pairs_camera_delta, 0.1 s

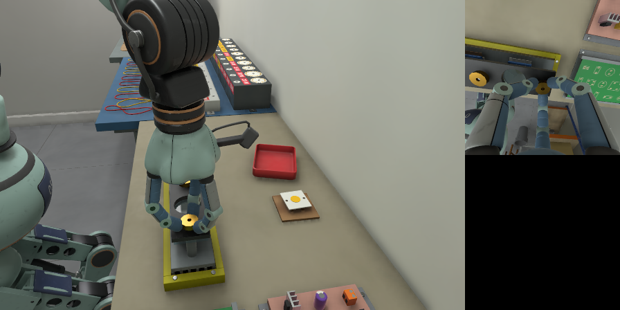R -61 91 446, 0 86 51, -17 51 -85, 18, tips 0 -16 146, 15 8 146, -15 9 146. Base. Camera 414, 1 -85 -52

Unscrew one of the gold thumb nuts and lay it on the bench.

position x=-1 y=+0 z=-1 rotation rx=+0.3 ry=-25.2 rz=-15.0 grip=-15 thumb thumb_x=+0 thumb_y=+15 thumb_z=-7 index index_x=-17 index_y=-10 index_z=-10 middle middle_x=+18 middle_y=-11 middle_z=-10 | base forward=+0 left=+0 turn_left=+0.0
